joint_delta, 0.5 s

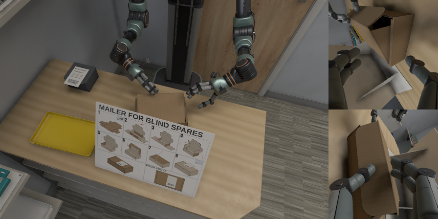R joints 7 -3 96 59 -67 -38, 568 -28 117, 48 81 -33, 56 0 83, 28, tips 0 -23 146, 12 21 147, -12 21 147. L joints 13 17 95 65 -75 -70, 579 160 119, 42 -73 -54, -7 57 -82, 82, tips 0 50 146, 12 -49 147, -12 -49 147. Torso joints 741. Base. Camera 1144 133 905, -52 -10 -84, -22 98 1

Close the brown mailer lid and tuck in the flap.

R500499499500501499501t500499500i500499500m500499500 L527507455522465696510t500507500i500494500m500492500 B500500500
